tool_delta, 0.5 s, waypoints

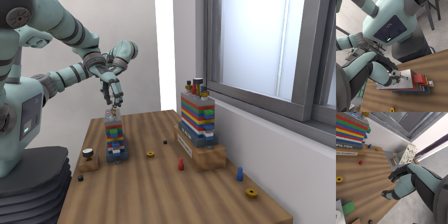R -174 138 596, 0 100 1, 71 0 -71, 35, tips 13 16 105, 19 63 105, 6 63 106. L -250 160 833, 0 100 0, 71 0 71, 14, tips 12 -24 104, 20 -49 105, 5 -51 105. Base. Camera 1180, -1 28 96, 100 5 0

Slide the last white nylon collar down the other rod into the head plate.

R500500500500500500501t500501500i500500500m500500500 L500500506500500500486t502490497i499505498m501504498 B500500500
